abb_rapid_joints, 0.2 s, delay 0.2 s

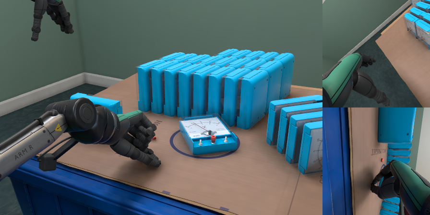R joints -27 38 35 136 34 -40 -39, 461 -431 633, 43 -56 -71, 79 62 -1, 0, tips 15 38 124, 16 56 126, 6 44 67, -10 40 60, -21 40 54. L joints 83 3 -42 102 19 -115 48, 596 -17 830, 0 0 -100, -100 0 0, 96, tips 15 12 123, 21 -106 124, 4 -106 125, -13 -107 122, -28 -104 102. Torso joints 55. Camera -17 -780 992, 76 52 -39, 55 -83 -3
T_ROB_R: MoveAbsJ [-26.5,38.4,35.0,135.8,33.5,-40.3,-39.1], vmax, fine, tool0;
T_ROB_R: g_MoveTo 0.0;
T_ROB_R: Set_thumb [14.7,37.7,124.3];
T_ROB_R: Set_index [16.1,55.7,125.6];
T_ROB_R: Set_middle [6.2,43.9,67.2];
T_ROB_R: Set_ring [-9.8,40.3,59.6];
T_ROB_R: Set_little [-21.3,39.9,53.9];
T_ROB_L: MoveAbsJ [83.5,3.4,-42.0,102.1,19.0,-115.4,47.6], vmax, fine, tool0;
T_ROB_L: g_MoveTo 96.0;
T_ROB_L: Set_thumb [15.1,12.0,123.1];
T_ROB_L: Set_index [21.1,-105.7,124.2];
T_ROB_L: Set_middle [4.0,-106.2,125.3];
T_ROB_L: Set_ring [-12.5,-106.9,121.6];
T_ROB_L: Set_little [-28.1,-104.4,102.2];
Set_torso [54.6];

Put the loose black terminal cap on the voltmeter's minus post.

T_ROB_R: MoveAbsJ [-26.9,39.0,36.6,136.9,34.9,-41.6,-38.8], vmax, fine, tool0;
T_ROB_R: Set_thumb [16.7,45.7,121.8];
T_ROB_R: Set_index [17.2,47.7,123.1];
T_ROB_R: Set_middle [6.3,44.5,63.1];
T_ROB_R: Set_ring [-9.8,41.7,56.8];
T_ROB_R: Set_little [-21.3,40.9,52.0];
